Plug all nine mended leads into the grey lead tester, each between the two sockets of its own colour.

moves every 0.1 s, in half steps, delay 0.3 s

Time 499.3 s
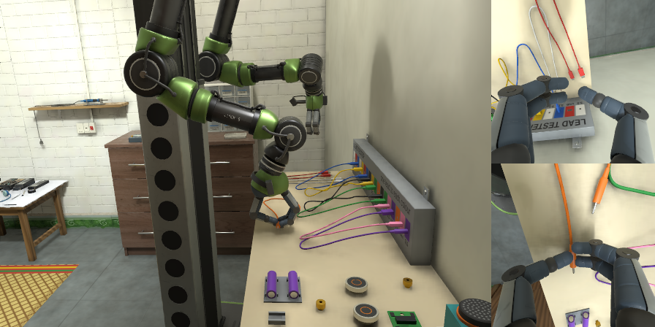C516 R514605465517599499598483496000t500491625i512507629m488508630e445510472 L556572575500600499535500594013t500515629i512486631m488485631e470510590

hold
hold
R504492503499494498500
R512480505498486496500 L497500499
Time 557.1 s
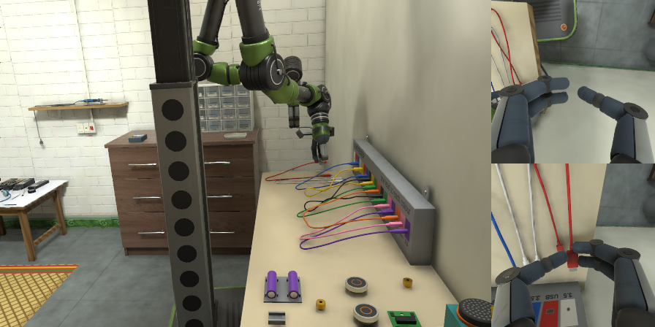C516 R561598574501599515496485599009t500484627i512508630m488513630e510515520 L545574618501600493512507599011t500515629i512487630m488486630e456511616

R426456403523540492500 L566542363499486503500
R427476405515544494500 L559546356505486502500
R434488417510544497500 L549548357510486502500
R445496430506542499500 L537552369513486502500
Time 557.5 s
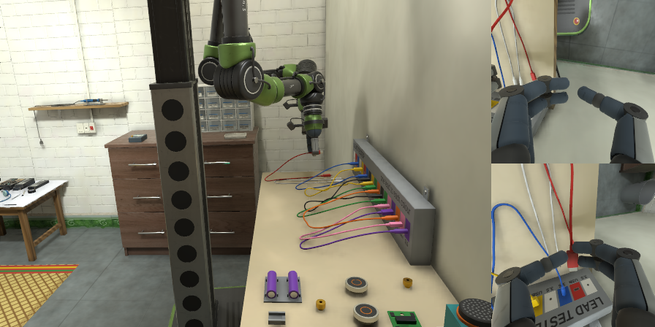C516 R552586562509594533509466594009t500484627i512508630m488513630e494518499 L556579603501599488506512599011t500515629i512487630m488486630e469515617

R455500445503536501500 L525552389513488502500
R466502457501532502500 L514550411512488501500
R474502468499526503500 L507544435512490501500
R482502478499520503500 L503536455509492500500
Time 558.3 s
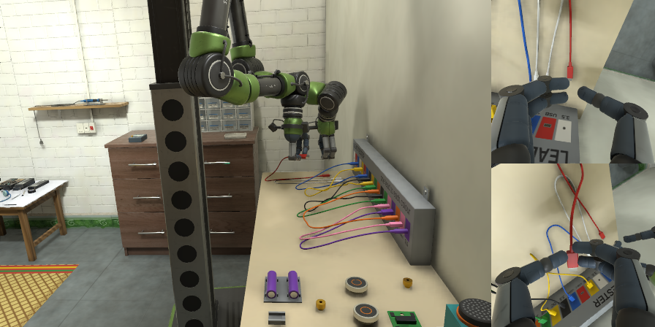C516 R539584544522592532542461582009t500484627i512508630m488513630e475513480 L566594571500600500492500600011t500515629i512487630m488486630e499518605

hold
hold
hold
hold
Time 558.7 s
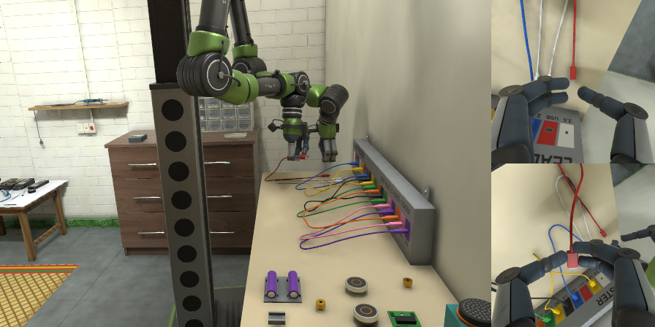C516 R539584543522592532543461581009t500484627i512508630m488513630e474513479 L566596570500600501491499600011t500515629i512487630m488486630e502517603

hold
L494508501500498500500
L488518499500496500500
L486530499500492500500
L486538499499492498500
L488546499499492498500
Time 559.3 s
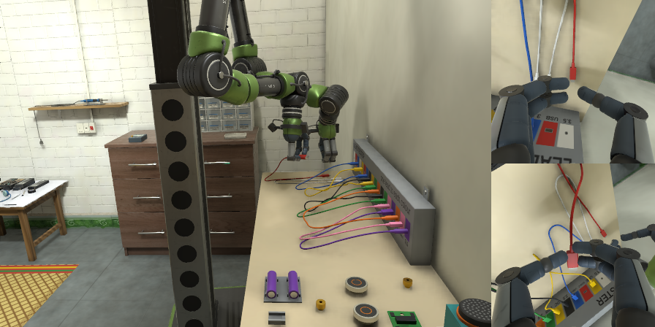C516 R539584543522592532544461581009t500484627i512508630m488513630e474513479 L565596570500600501491499600011t500515629i512487630m488486630e502517603

L490550498
L493550499
L496544500
L496536502
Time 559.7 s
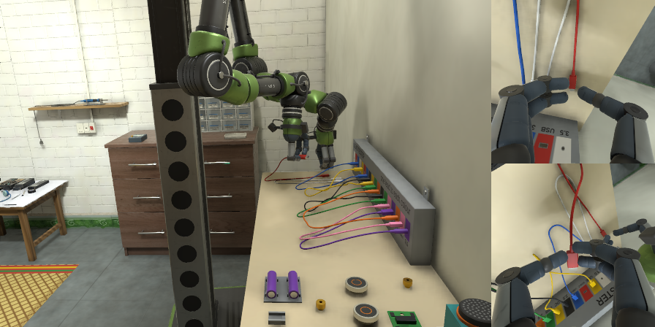C516 R539584543522592532544461581009t500484627i512508630m488513630e474513479 L563602570500600501487499599011t500515629i512487630m488486630e502517603

L498526501
hold
hold
Lt500500501
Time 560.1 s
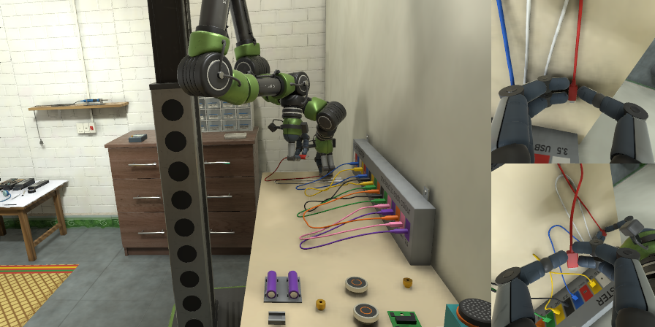C516 R539584543522592532544461581009t500484627i512508630m488513630e474513479 L563609570500600501486499599011t500515629i512487630m488486630e504517601

R498498501
Lt500500502
hold
L499506498498500501500t500498502i500504500m500504500
Lt500496501m500505500
L499506498t500501501i500505500m500500501
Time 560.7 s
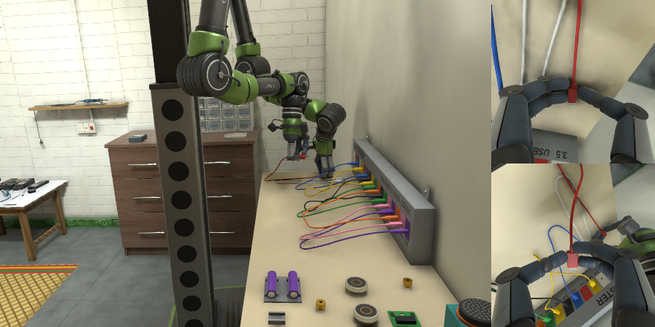C516 R539584543523592532543461581009t500484627i512508630m488513630e474513479 L563610570500600501486499599011t500514628i512487630m488486630e505516600

Li500505500m500499500
Lt500496498i500503498m500504498
Lt500487492i500509494m500511494
Lt500480485i500514490m500517490
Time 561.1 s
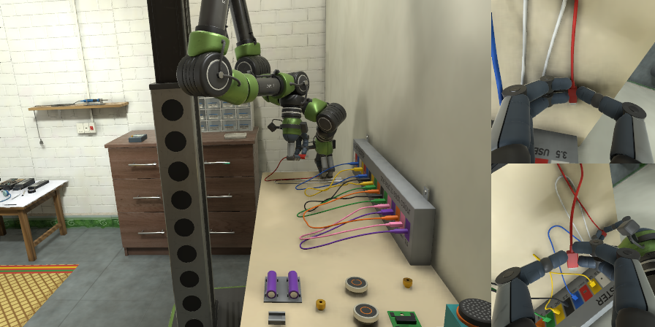C516 R539584543523592532543461581009t500484627i512508630m488513630e474513479 L563610570500600501486499599007t500513629i512490630m488488631e505516600

Lt500479484i500515490m500518489
hold
Lt500483488
Lt500484489
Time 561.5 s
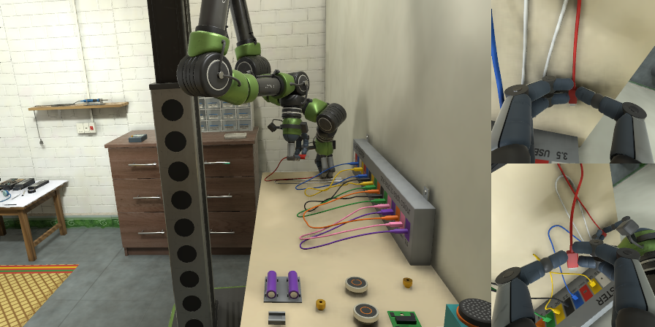C516 R539584543523592532544461581009t500484627i512508630m488513630e474513479 L563610570500600500486500599004t500511626i512492629m488489630e505516600

hold
L498504501
L498500501
L498494501
L498488501
L498480501
L498470501
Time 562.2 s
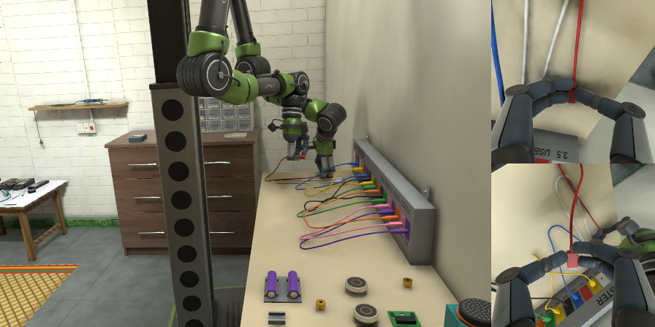C516 R539584543523592532544461581009t500484627i512508630m488513630e474513479 L563610570500600500486500599002t500509624i512492630m488488630e505516600

L496464502
L498468501
L498476501
hold
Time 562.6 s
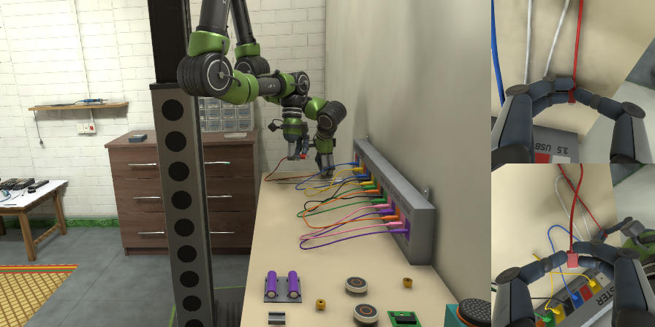C516 R539584543522592532544461581009t500484627i512508630m488513630e474513479 L563607570500600500486500599002t500509625i512492630m488488631e503517602

hold
hold
L498498501
hold
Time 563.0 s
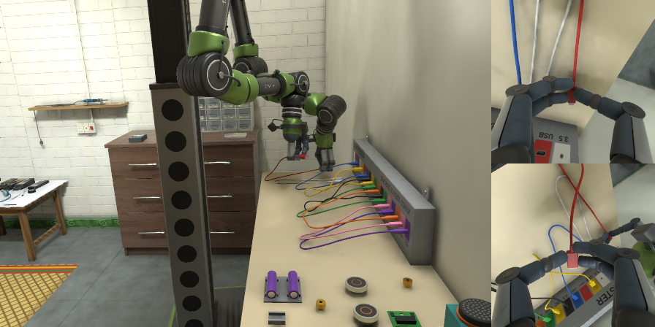C516 R539584543522592532544461581009t500484627i512508630m488513630e474513479 L563604570500600500486500599002t500509625i512492630m488488631e503517602

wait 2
R499496494500498500500 L501486497499504498500
R503490485502496499500 L504472491496508497500
R506484472503492501500 L509448484494514497500
R510480459505490502500 L515428476489522497500
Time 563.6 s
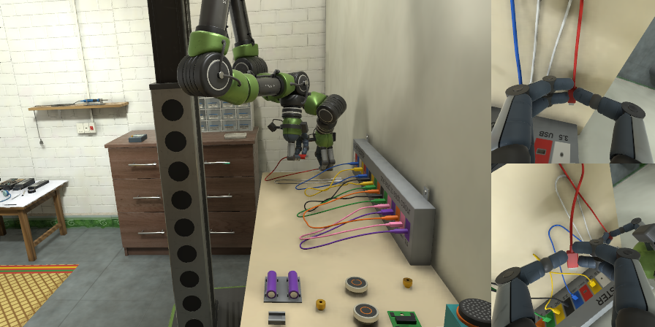C516 R539584543522592532544461581009t500484627i512508630m488513630e474513479 L563603570500600500486500599002t500509625i512492630m488488631e502517602

R515476442505486502500 L522404464486528496500
R522474425506484503500 L527394449484534495500
R531470409507478505500 L532412429484534495500
R539470394508474507500 L533444408486532499500
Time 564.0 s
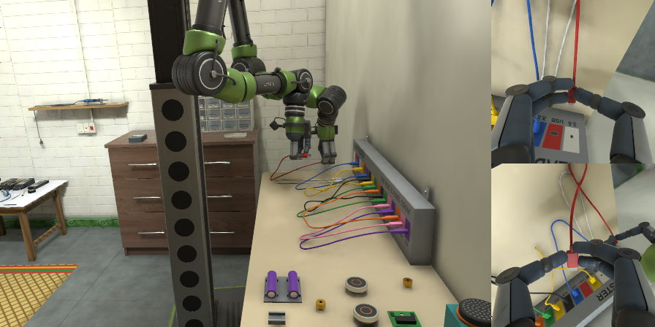C516 R540582539520592535540460582009t500484627i512508630m488513630e471512480 L565595567501600496494504600002t500509625i512492630m488488631e501517604

R547468383509470509500 L529482388490522503500
R554470376507468510500 L522512375495514507500
R556474382508470511500 L512536378501502511500
R555480399506472511500 L504552392506496511500
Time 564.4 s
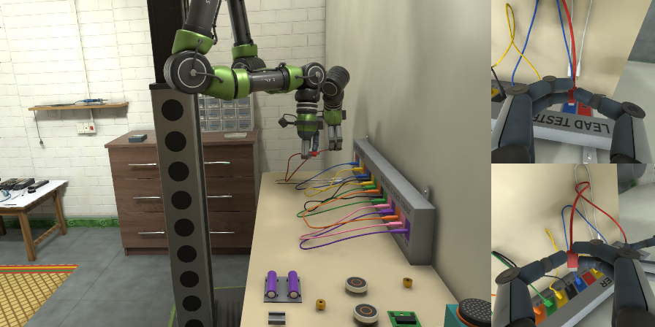C516 R545577525513590541532457584009t500484627i512508630m488513630e463511488 L570583555502599488512512599002t500509625i512492630m488488631e502517602

R547488423503476510500 L496552416509494509500
R539494445502482508500 L494544438508494507500
R527498465501486506500 L495530460507494505500
R518498479 L498520474
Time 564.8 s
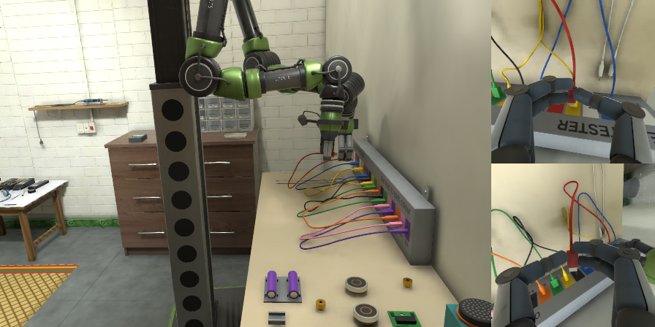C516 R554574508501588547521454586009t500484627i512507630m488513630e469514502 L573588537496599489513512598002t500509625i512492630m488488631e513513589

R511498490 L503512489
L509510495
L511506499
R500498500 L509504500
